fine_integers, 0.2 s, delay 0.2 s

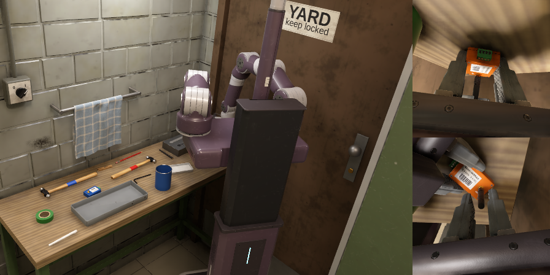R 457 -103 66, 1 0 -100, 68 -73 1, 22. L 466 -67 20, -15 -62 -77, 98 -22 -1, 39. Base. Camera -1143 556 1011, 84 -29 -47, -27 -96 11
45748,-10252,6581,29163,11555,120,2193,46587,-6669,1966,20410,16430,-7422,3904,0,0,0

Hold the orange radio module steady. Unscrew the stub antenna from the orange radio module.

45804,-10223,6607,29153,11560,143,0,46580,-6668,1962,20409,16432,-7427,2910,11,-7,-1
